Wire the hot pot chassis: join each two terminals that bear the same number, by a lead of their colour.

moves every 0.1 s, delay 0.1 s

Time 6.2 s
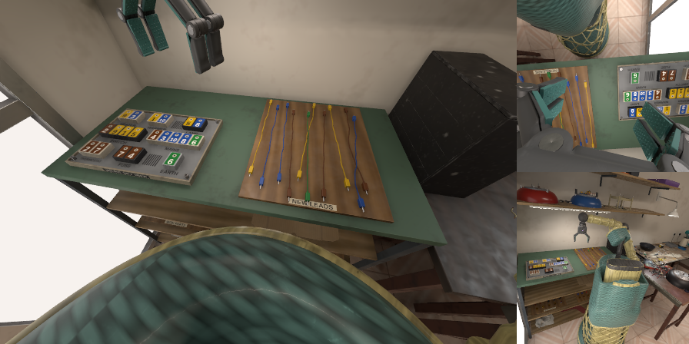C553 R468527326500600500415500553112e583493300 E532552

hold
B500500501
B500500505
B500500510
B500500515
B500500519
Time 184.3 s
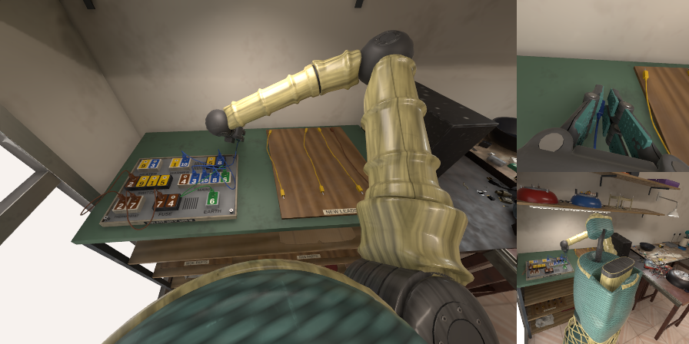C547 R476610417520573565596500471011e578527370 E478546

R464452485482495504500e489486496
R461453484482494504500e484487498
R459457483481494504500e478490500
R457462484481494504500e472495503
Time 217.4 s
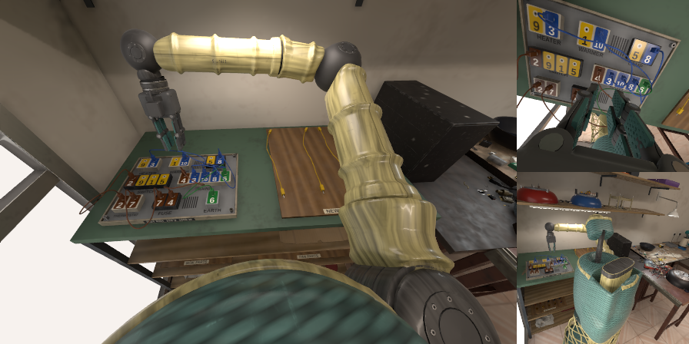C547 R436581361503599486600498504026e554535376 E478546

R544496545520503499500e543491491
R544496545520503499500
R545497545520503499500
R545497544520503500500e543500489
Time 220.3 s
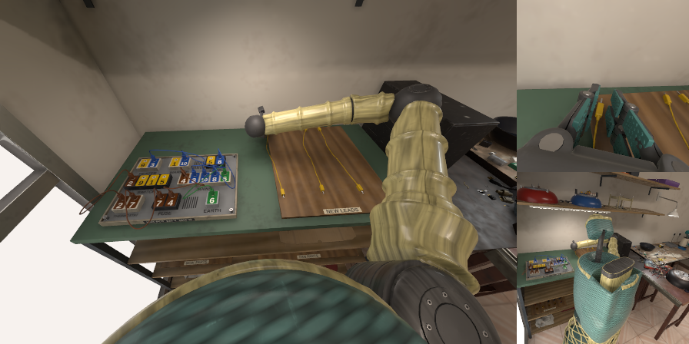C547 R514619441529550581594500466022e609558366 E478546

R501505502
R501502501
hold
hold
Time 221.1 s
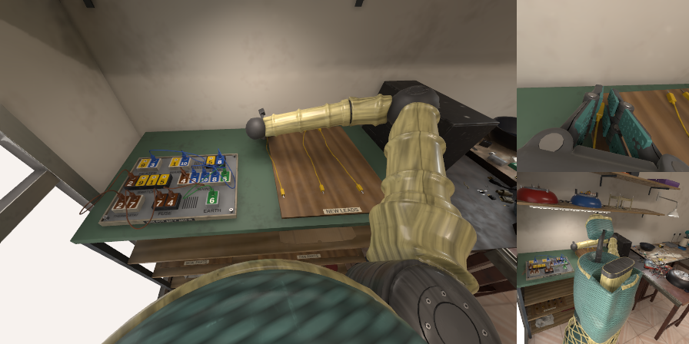C547 R515622443530550581594500466011e609559367 E478546

R500496499
R499487498
R497471496
R495454494501499500500
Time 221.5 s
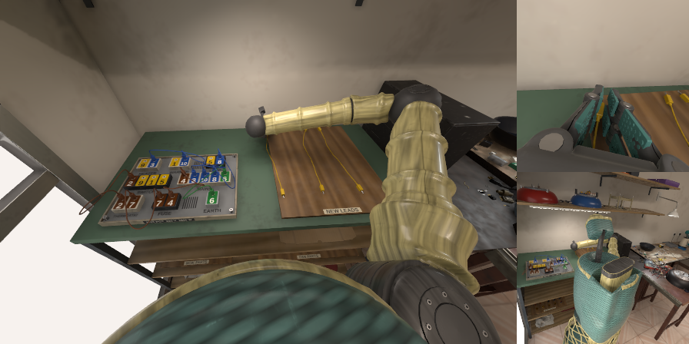C547 R514618442530550581594500466011e609558366 E478546

R490445494502496500500e506482493
R485442496503493500500e505482493
R481443497505491500500
R478443498507489500500
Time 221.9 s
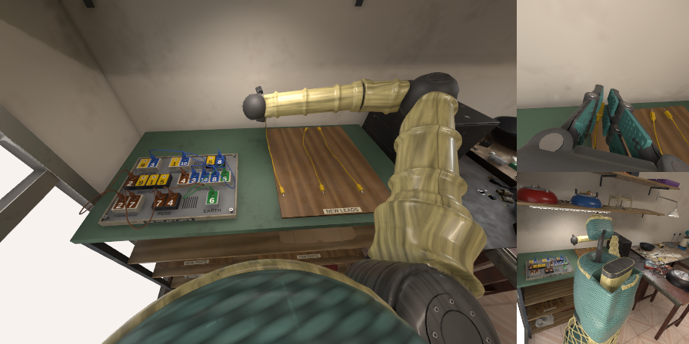C547 R510594440523547585596501473011e611550363 E478546

R477443498508488499500
R477444498508489499500
R477445498509489499500
R476445499509489499500
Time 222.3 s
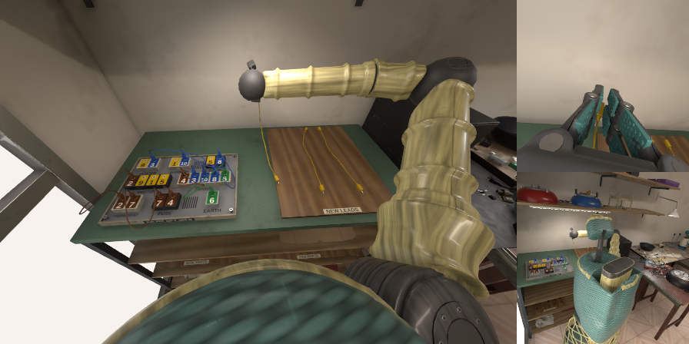C547 R500569439508537593599502490011e612541361 E478546

R475446499509490499500e495487498
R472451499509491499500
R463461499508493499500
R452473498505496499500
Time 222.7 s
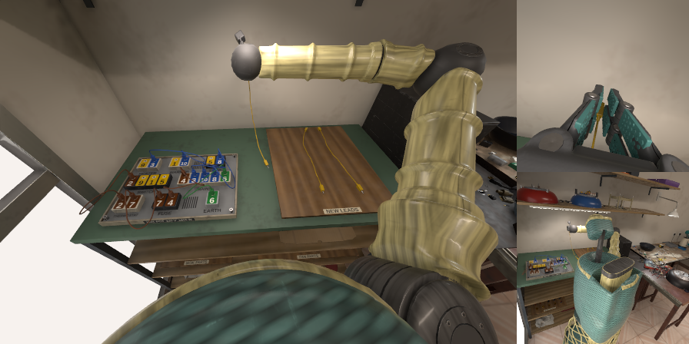C547 R488546439495524597600501505011e609534360 E478546

R443484497
R438490497
R437492497501500500500
R436493497
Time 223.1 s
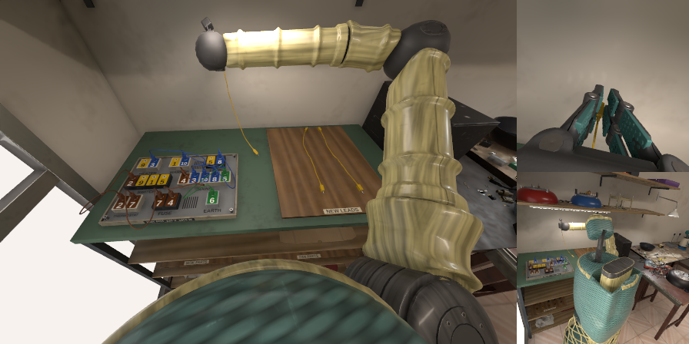C547 R463539438493521597600500507011e589525366 E478546

R436494497
R436493497
R440496496499499500500e443498505
R447502495496499500500
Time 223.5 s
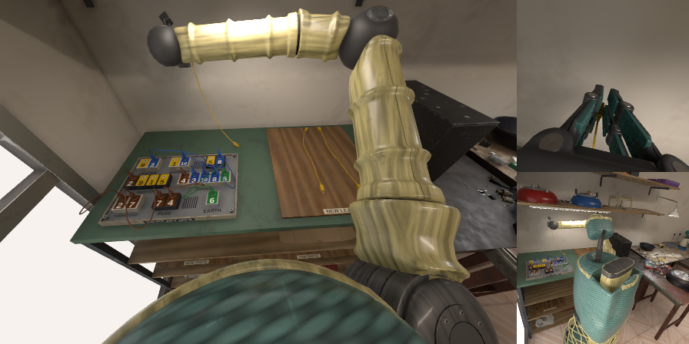C547 R434536437494521597600500507011e561520370 E478546

R461515495490500499500
R478530493482500499500
R491542491476500499500
R498549491472499498500
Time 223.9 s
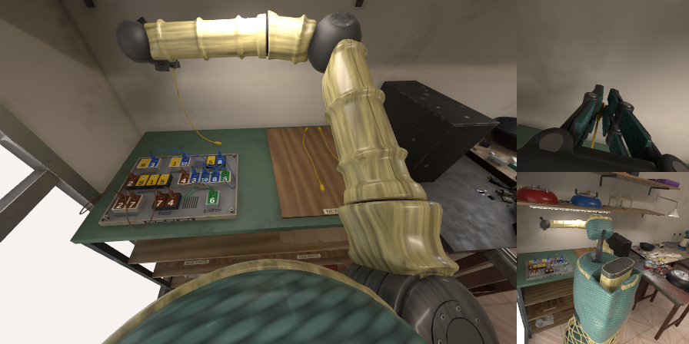C547 R420546435494541591600500506011e543522371 E478546

R500548487471499498500
R501542479471500498500
R503533468471500498500
R503525458471500498500e497517506
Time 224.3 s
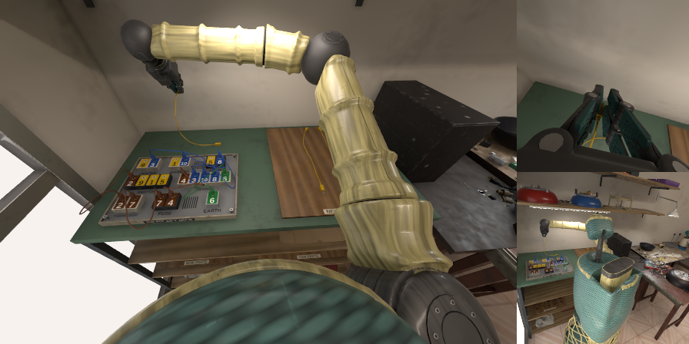C547 R420566427495576565600500507011e541531375 E478546

R504521453472500497500e495518506
R504520451472501497500
R503521450472501497500
R503521450472500498500
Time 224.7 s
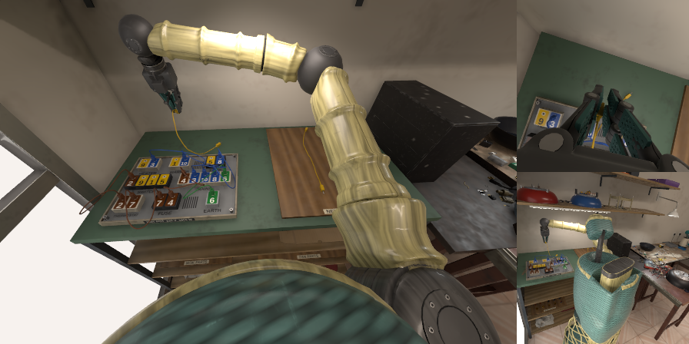C547 R421575406498596529600500507011e540538377 E478546

R503522450472500498500
R504522450473500498500e498529507
R504522449474500498500e498532507
R503523449475500497500e499533506
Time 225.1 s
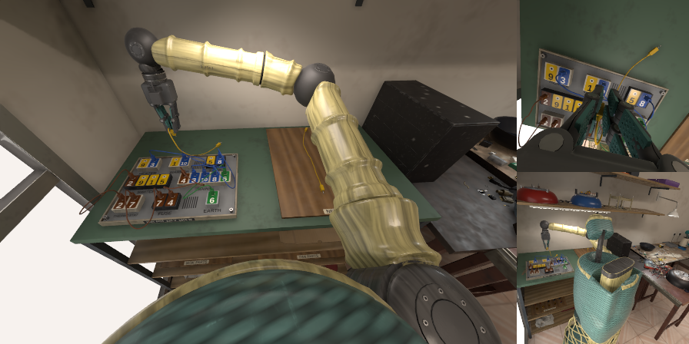C547 R422585384500599488600501507011e540548380 E478546

R498523455477500497500e493533505
R490523465481500498500
R482522477486500499500
R475520487490500499500
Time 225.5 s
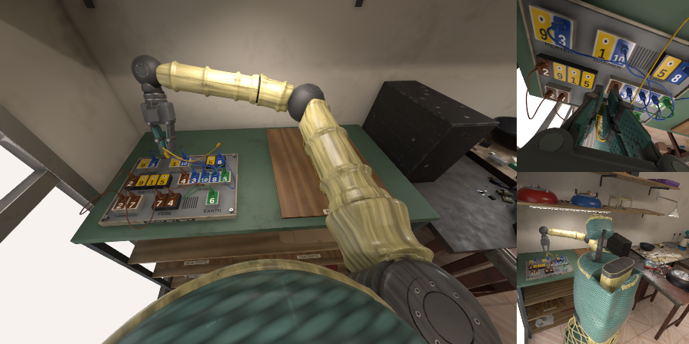C547 R418596365503590456600500508011e535565382 E478546

R475516494494501499500
R481512498497501500500
R490506499
R497502500
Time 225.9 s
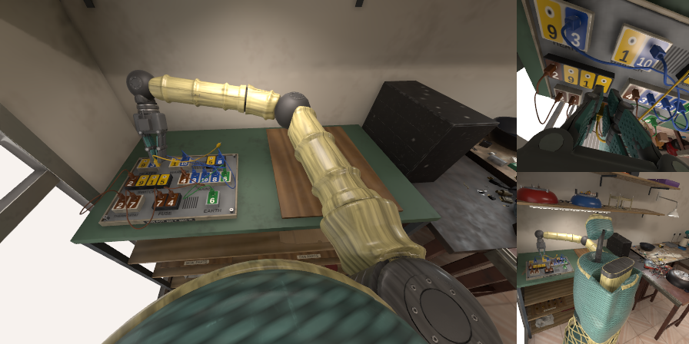C547 R410602364504587450600500507011e527568381 E478546

R499500499500500500500
hold
hold
hold
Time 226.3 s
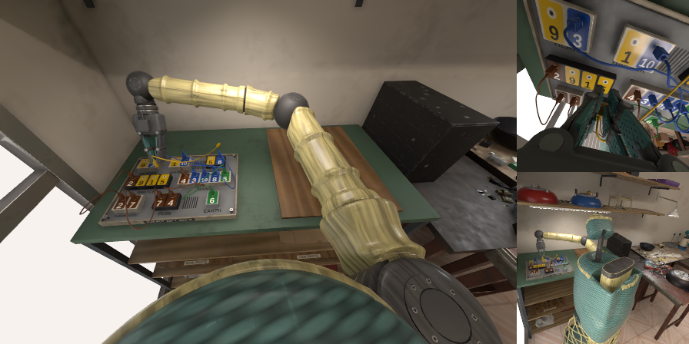C547 R410602364504587450600500507011e526569381 E478546

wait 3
R500507500
R500515501
R501521501e502514501
R501521501e502515501
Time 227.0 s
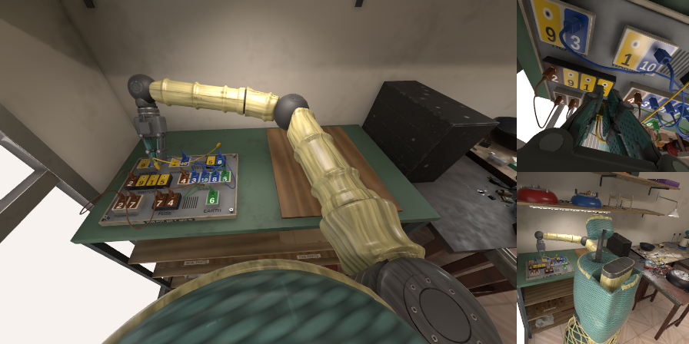C547 R410605364504587450600500507011e526570381 E478546

R500518500
R499512500500500501500
R500509500
R501506501
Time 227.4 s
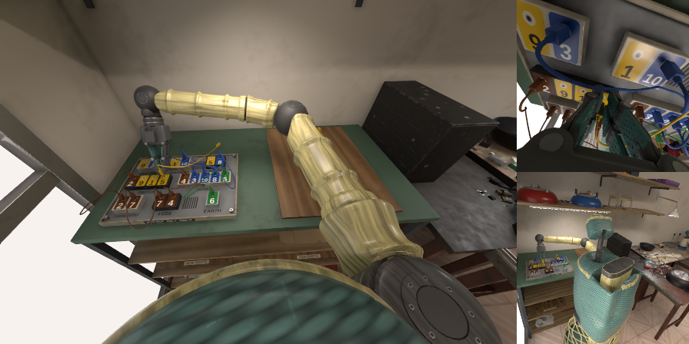C547 R410613364503587450600500507011e527575382 E478546

R500505500
hold
hold
hold
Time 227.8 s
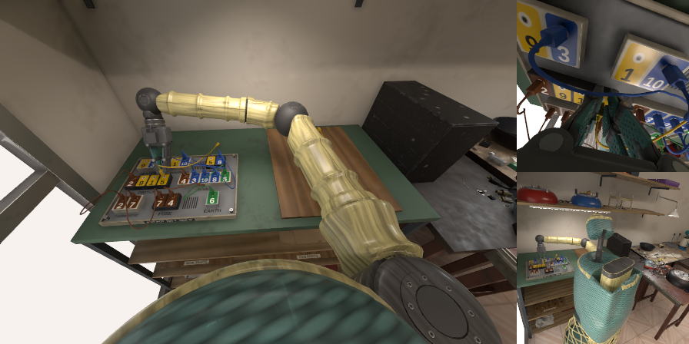C547 R410614365503586449600501507011e527576382 E478546

R500505500
R500509500502500500500
R500511500
R500513500
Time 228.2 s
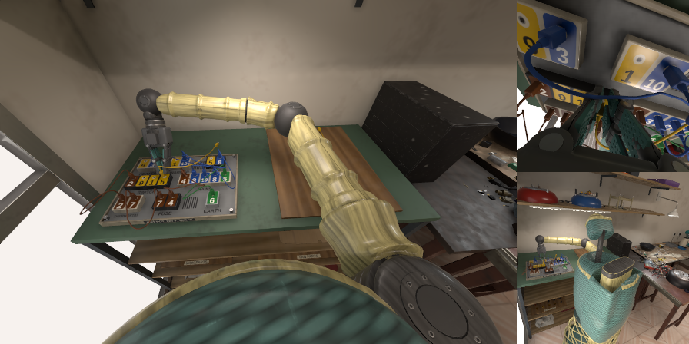C547 R410615365503586450600501507011e527577382 E478546

R500513500502500499500
hold
R500505500502500500500
R500501500501500500500
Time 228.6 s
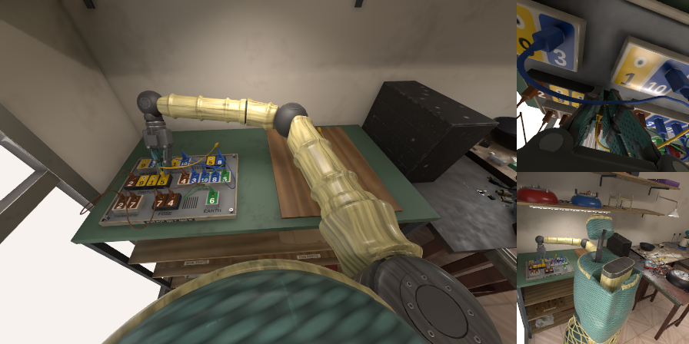C547 R410617365503586450600501507011e527577382 E478546

R500500500
hold
hold
R500500500500500500511
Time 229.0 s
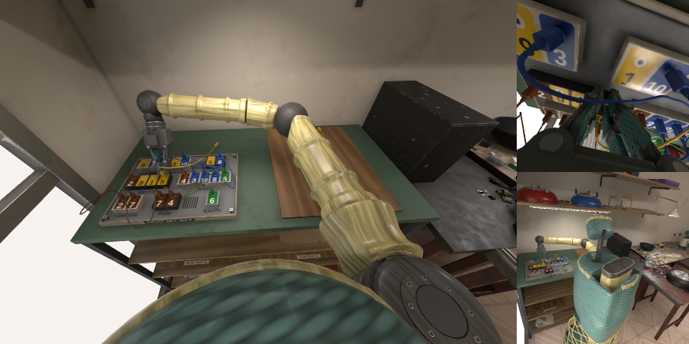C547 R410616364503586450600501507011e527577382 E478546

hold
hold
hold
R500495502
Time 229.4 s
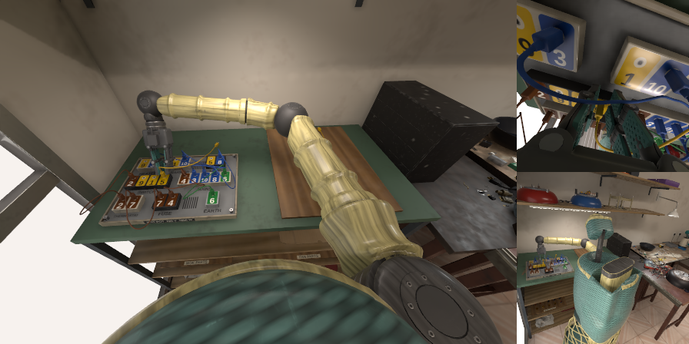C547 R410617364503586450600501507022e527577382 E478546

R500486505501501500500
R499471509504500500504e499482499
R499454512508500500500e496470498
R500443514514500501500e500455496
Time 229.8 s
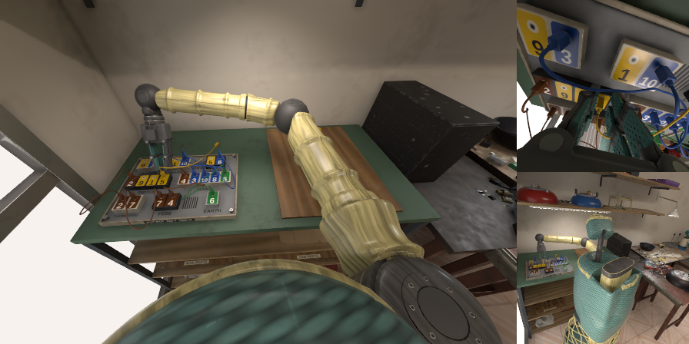C547 R410607368503588453600500507025e526568381 E478546

R503440515521501501500e503445494
R510452521526502499500e509448493
R520471530528504497500e517456494
R528489539529507495500e524466495
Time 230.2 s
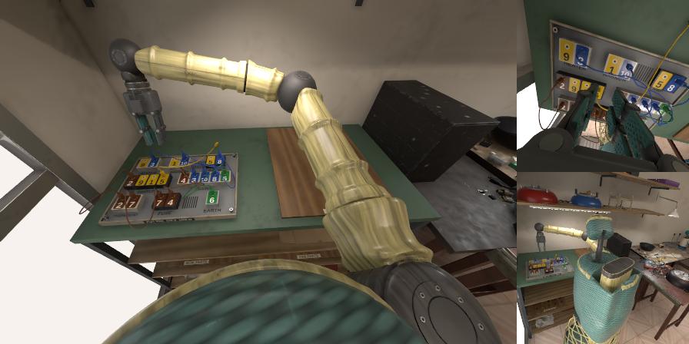C547 R412586375502598480600499505026e529551379 E478546

R534500545529509495500e528474496
R536505546529509496500e530478496
R537507546530508497500e530484497
R537508545530508498500e528488497
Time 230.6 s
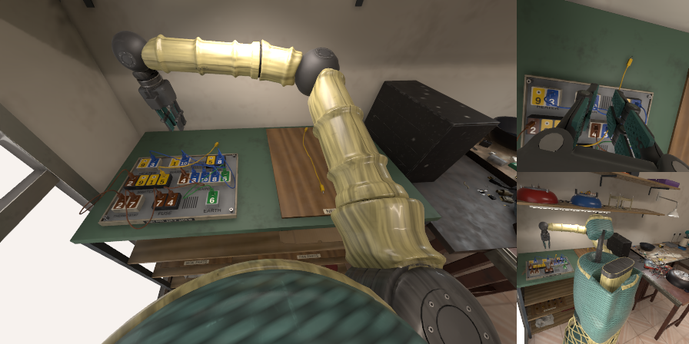C547 R426584393509597523599493491026e540538377 E478546

R536510543530508498500e526493498
R530518537527507499500e519500500
R522530527522505499500
R514544516517504498500
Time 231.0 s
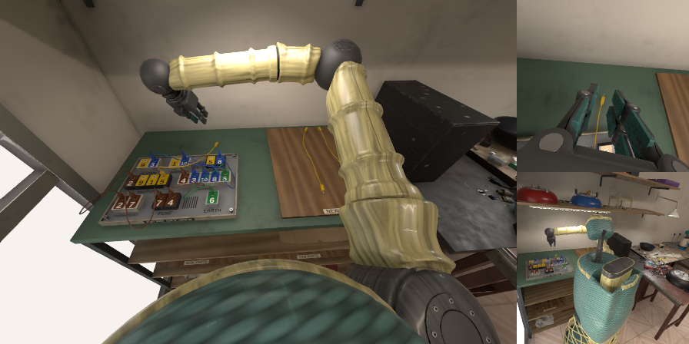C547 R441588412516578560597498477026e551535377 E478546

R506554505512503498500
R501550499508502498500
R499536498504501499500
R499520498502501499500
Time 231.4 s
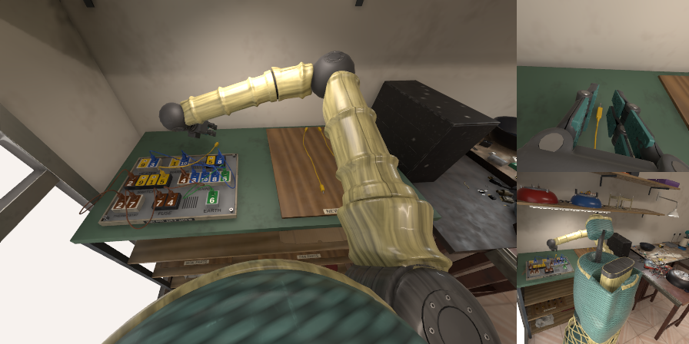C547 R445609416522564573596500472026e549542378 E478546

R500508499
R500502499500500500500
hold
hold
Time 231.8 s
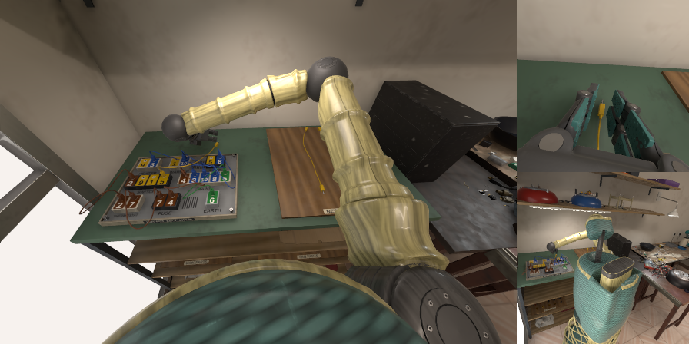C547 R445614416523563574596500471026e547545379 E478546

hold
R502508502500498500496
R506516503500496500500
R507520504500496500500
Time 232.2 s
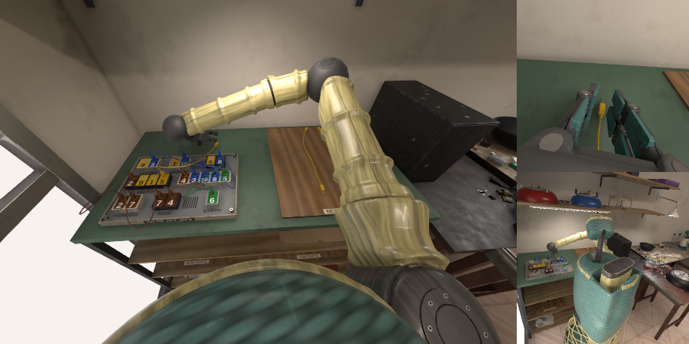C547 R445615416522563575596500472025e548545380 E478546

R506518504500497500500
R503513503
R502508502
R501504501
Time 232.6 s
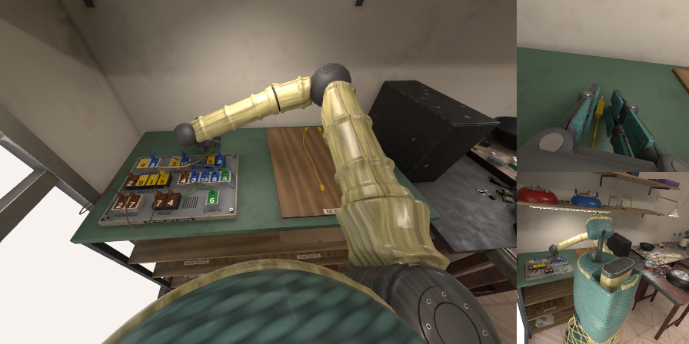C547 R448624418518563575597500476022e551549380 E478546

hold
hold
R500501500
R499501500500500500490
R499501500500500500490
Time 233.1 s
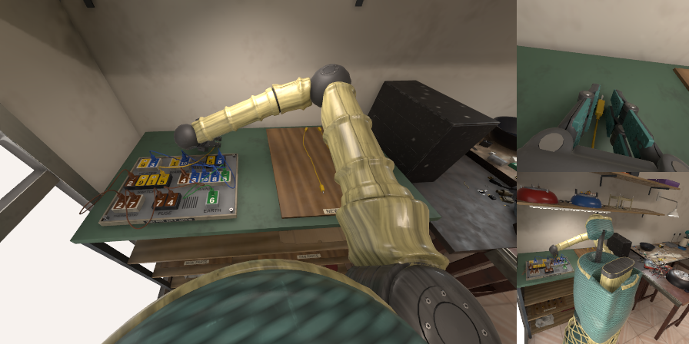C547 R448624418518563576597500476022e551549380 E478546

R499500500500500500484
hold
hold
hold
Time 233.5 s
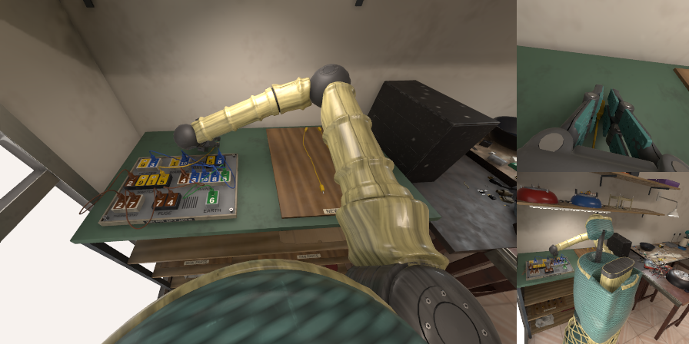C547 R448624418518563575597500476011e551549380 E478546

R500499499
R500491499497500501500
R499480497494500501500
R498464493489499502500e514486496
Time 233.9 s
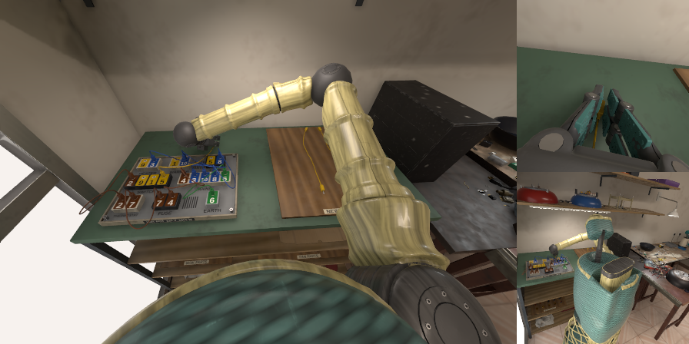C547 R448621418518565574597500476011e552548380 E478546

R497451487484499503500e518483495
R499446480482498504500e519481494
R501445473481496503500e519481493
R502448468480495503500e518484493
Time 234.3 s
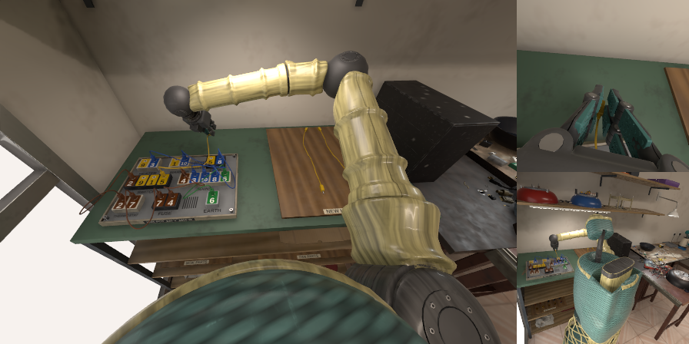C547 R447601410512581557598500479011e558541378 E478546

R503450466480494503500e515487494
R503459463478494503500
R503469459476495502500
R502482455474495501500
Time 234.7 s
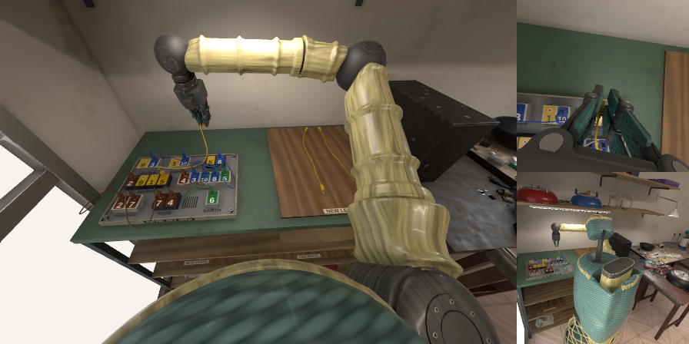C547 R449581395504596529599499489011e565535375 E478546

R501493453472494501500
R502501454471494501500e502522507
R502508461471494501500e500530509
R501521482473495501500
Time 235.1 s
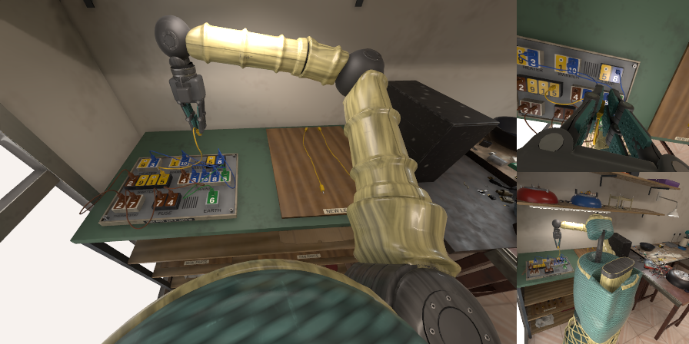C547 R449578375501599489600499498011e567540377 E478546

R499533503475495500500
R499541521479495500500
R499543532484496500500e488539508
R499536533489498499500
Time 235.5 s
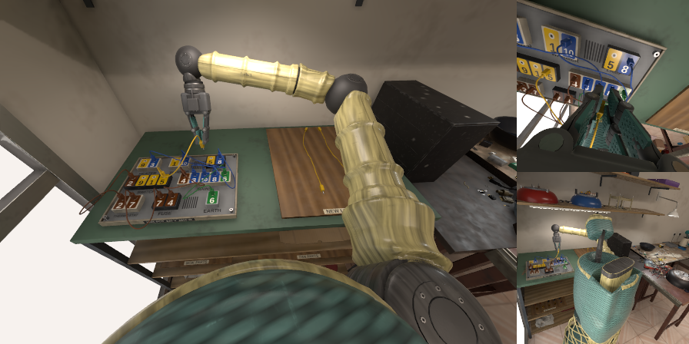C547 R449592378502590456600500506011e565555380 E478546

R499528528494500499500
R499518519498500500500
R499510512499500500500
R500504506
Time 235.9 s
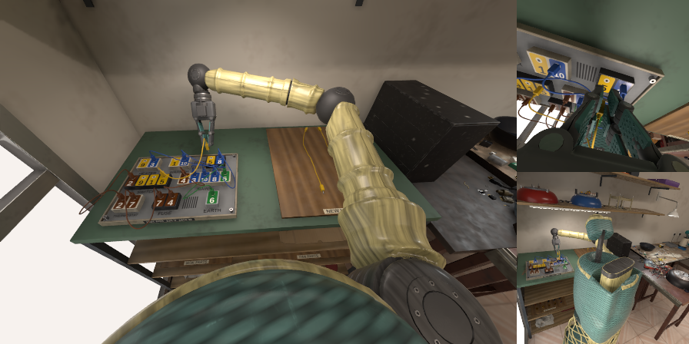C547 R449603389503585448600500507011e561565382 E478546

hold
hold
hold
hold
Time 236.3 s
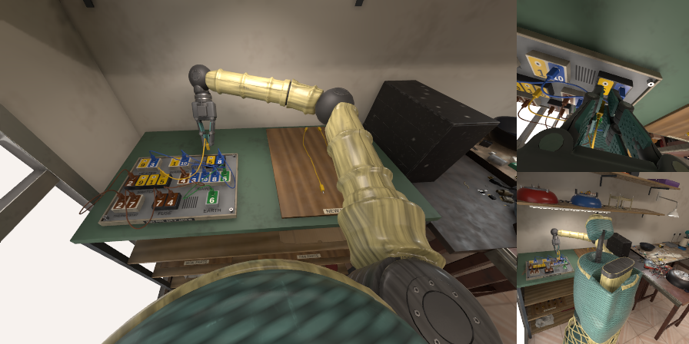C547 R449604390503585448600500507011e560566382 E478546

hold
hold
hold
hold
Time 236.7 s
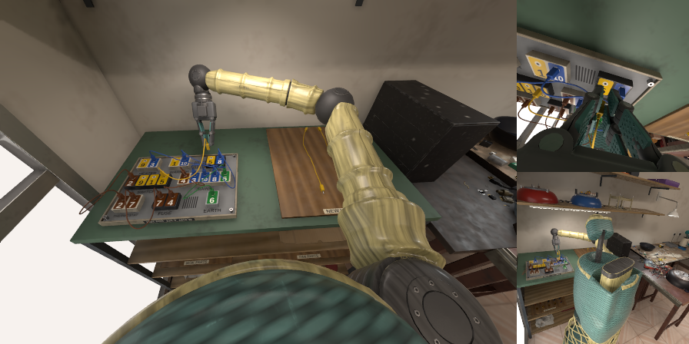C547 R449604390503585448600500507011e561565382 E478546

hold
R500510499
R500519499
R500520499
R500515500
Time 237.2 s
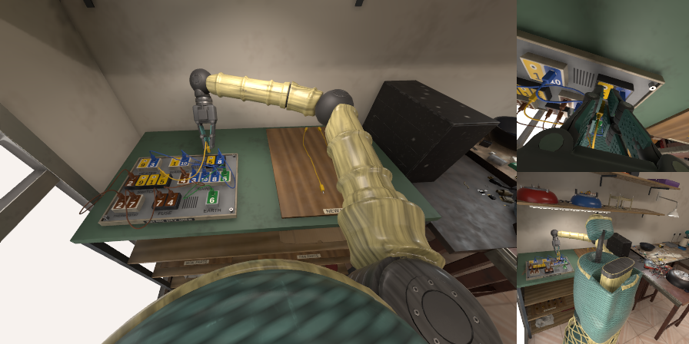C547 R449608390504585447600500507011e561567382 E478546

R500512499
R500509499e502506500
R500505500e501505500
Re500502500
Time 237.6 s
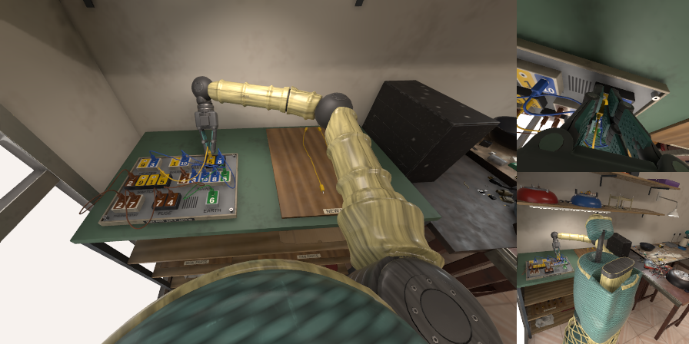C547 R449614390503585447600500507011e561570382 E478546

hold
hold
R499505499501500500500
R499509499502500500500
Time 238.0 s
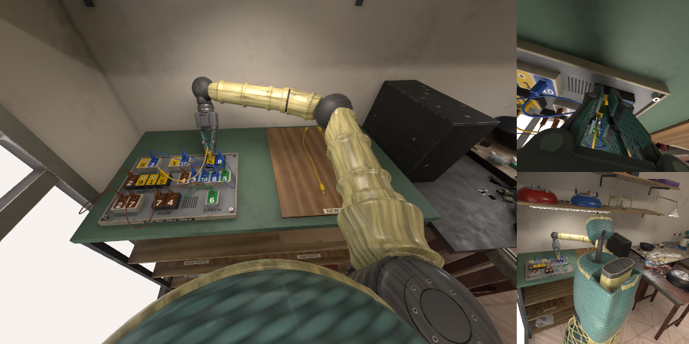C547 R449614390503585447600500507011e561570383 E478546

R500511499
R500511499502500500500
R500511499
R499510499
